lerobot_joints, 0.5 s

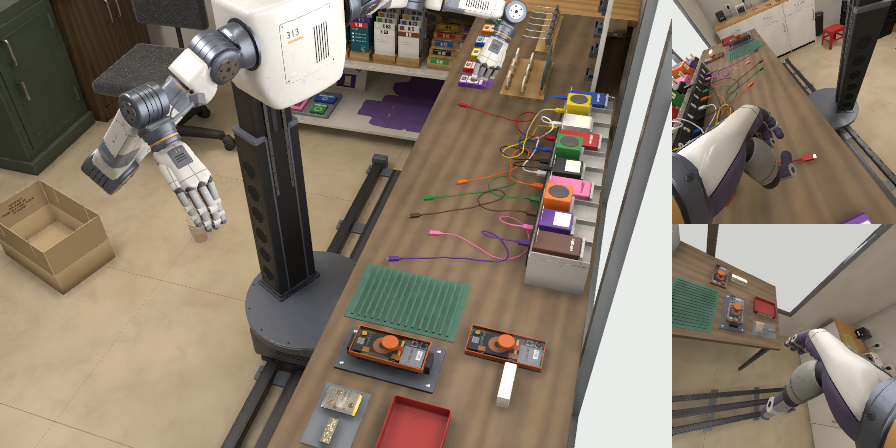R joints -14 59 56 126 75 -102 9, 359 -479 372, 0 0 -100, 100 0 0, 96, tips 15 -12 123, 21 106 124, 4 106 125, -13 107 122, -28 104 102. L joints -44 59 43 69 102 -105 -98, 160 612 108, -31 -15 -94, -42 91 0, 11, tips 17 -29 106, 17 -66 108, 6 -43 74, -10 -40 66, -21 -39 60. Torso joints 788. Base. Camera 1350 -943 1237, -58 47 -66, 67 74 -6
{"right_j1.pos": -13.8, "right_j2.pos": 58.8, "right_j3.pos": 56.3, "right_j4.pos": 126.0, "right_j5.pos": 75.0, "right_j6.pos": -102.0, "right_j7.pos": 9.1, "right_grip.pos": 100, "right_thumb_x.pos": 15.0, "right_thumb_y.pos": -12.0, "right_thumb_z.pos": 123.1, "right_index_x.pos": 21.1, "right_index_y.pos": 105.6, "right_index_z.pos": 124.2, "right_middle_x.pos": 4.0, "right_middle_y.pos": 106.3, "right_middle_z.pos": 125.3, "right_ring_x.pos": -12.5, "right_ring_y.pos": 106.7, "right_ring_z.pos": 121.6, "right_little_x.pos": -28.1, "right_little_y.pos": 104.4, "right_little_z.pos": 102.2, "left_j1.pos": -43.7, "left_j2.pos": 58.8, "left_j3.pos": 43.2, "left_j4.pos": 68.8, "left_j5.pos": 102.4, "left_j6.pos": -105.1, "left_j7.pos": -98.1, "left_grip.pos": 11, "left_thumb_x.pos": 17.4, "left_thumb_y.pos": -28.5, "left_thumb_z.pos": 106.1, "left_index_x.pos": 17.4, "left_index_y.pos": -65.7, "left_index_z.pos": 107.7, "left_middle_x.pos": 6.0, "left_middle_y.pos": -43.4, "left_middle_z.pos": 74.2, "left_ring_x.pos": -10.0, "left_ring_y.pos": -40.2, "left_ring_z.pos": 65.7, "left_little_x.pos": -21.1, "left_little_y.pos": -39.0, "left_little_z.pos": 59.9, "t1.pos": 788.2, "forward.pos": 0.0, "left.pos": 0.0, "turn_left.pos": 0.0}

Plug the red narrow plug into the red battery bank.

{"right_j1.pos": -13.8, "right_j2.pos": 58.7, "right_j3.pos": 56.4, "right_j4.pos": 125.9, "right_j5.pos": 75.0, "right_j6.pos": -102.0, "right_j7.pos": 8.9, "right_grip.pos": 100, "right_thumb_x.pos": 14.9, "right_thumb_y.pos": -12.0, "right_thumb_z.pos": 123.1, "right_index_x.pos": 21.1, "right_index_y.pos": 105.6, "right_index_z.pos": 124.3, "right_middle_x.pos": 3.9, "right_middle_y.pos": 106.3, "right_middle_z.pos": 125.3, "right_ring_x.pos": -12.6, "right_ring_y.pos": 106.7, "right_ring_z.pos": 121.6, "right_little_x.pos": -28.1, "right_little_y.pos": 104.3, "right_little_z.pos": 102.2, "left_j1.pos": -33.6, "left_j2.pos": 59.1, "left_j3.pos": 26.4, "left_j4.pos": 57.7, "left_j5.pos": 101.7, "left_j6.pos": -98.1, "left_j7.pos": -106.5, "left_grip.pos": 11, "left_thumb_x.pos": 17.5, "left_thumb_y.pos": -28.5, "left_thumb_z.pos": 106.1, "left_index_x.pos": 17.2, "left_index_y.pos": -66.1, "left_index_z.pos": 107.6, "left_middle_x.pos": 6.0, "left_middle_y.pos": -43.6, "left_middle_z.pos": 74.5, "left_ring_x.pos": -10.0, "left_ring_y.pos": -40.2, "left_ring_z.pos": 65.8, "left_little_x.pos": -20.8, "left_little_y.pos": -39.0, "left_little_z.pos": 59.9, "t1.pos": 788.2, "forward.pos": 0.0, "left.pos": 0.0, "turn_left.pos": 0.0}
